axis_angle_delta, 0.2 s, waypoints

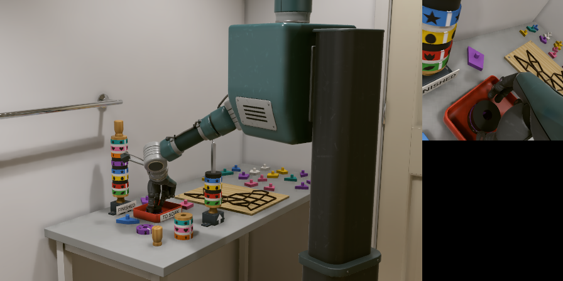R 713 -64 35, 13 7 -99, 63 -78 3, 56, tips 15 11 124, 24 82 125, 7 83 125, -10 40 66, -21 39 59. Base. Camera -722 771 557, 79 -58 -18, -59 -81 0

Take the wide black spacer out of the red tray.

position: 0.1 0.1 -0.1; gripper: 4.6; thumb: 0.0 0.5 0.0; index: 0.0 -0.5 0.0; middle: -0.1 -0.5 0.0; ring: 0.0 0.0 0.0; little: 0.0 0.0 0.0
base: 0.0 0.0 0.0
